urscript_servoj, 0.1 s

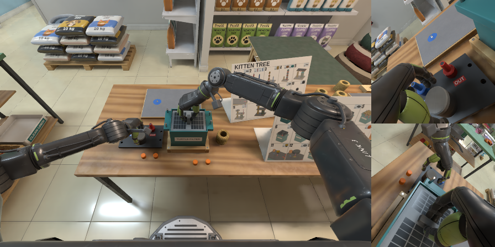R joints 74 21 -85 67 106 -58 -54, 533 -11 158, -1 0 -100, -1 100 0, 10, tips 15 33 124, 23 59 125, 7 59 126, -10 41 59, -21 40 54. L joints 49 50 -79 102 22 -56 70, 509 219 65, 4 -1 -100, -100 0 -4, 67, tips 15 -6 124, 23 -88 126, 7 -88 126, -10 -40 66, -21 -39 60. Torso joints 470. Base. Head 0 52. Camera 100 1 681, 61 0 -79, 0 -100 0
servoj([1.2884, 0.3646, -1.4889, 1.1725, 1.8503, -1.0176, -0.9411]) # right
rq_move(227) # right
set_thumb([0.015, 0.033, 0.124]) # right
set_index([0.023, 0.059, 0.125]) # right
set_middle([0.007, 0.059, 0.126]) # right
set_ring([-0.010, 0.041, 0.059]) # right
set_little([-0.021, 0.040, 0.054]) # right
servoj([0.8630, 0.8695, -1.3726, 1.7754, 0.3906, -0.9692, 1.2186]) # left
rq_move(78) # left
set_thumb([0.015, -0.006, 0.124]) # left
set_index([0.023, -0.088, 0.126]) # left
set_middle([0.007, -0.088, 0.126]) # left
set_ring([-0.010, -0.040, 0.066]) # left
set_little([-0.021, -0.039, 0.060]) # left
set_torso([0.470])
set_base([0.000, 0.000, 0.0000])
set_head([-0.0004, 0.9087])

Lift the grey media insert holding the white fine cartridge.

servoj([1.3440, 0.3805, -1.4961, 1.2084, 1.8756, -1.0402, -0.9037]) # right
rq_move(255) # right
set_thumb([0.016, 0.041, 0.122]) # right
set_index([0.024, 0.058, 0.125]) # right
set_middle([0.007, 0.055, 0.124]) # right
set_little([-0.021, 0.040, 0.053]) # right
servoj([0.9376, 0.9115, -1.3421, 1.8769, 0.4889, -1.0639, 1.1773]) # left
set_thumb([0.015, -0.006, 0.125]) # left
set_index([0.024, -0.088, 0.125]) # left
set_middle([0.007, -0.088, 0.125]) # left
set_base([0.000, 0.000, -0.0001])
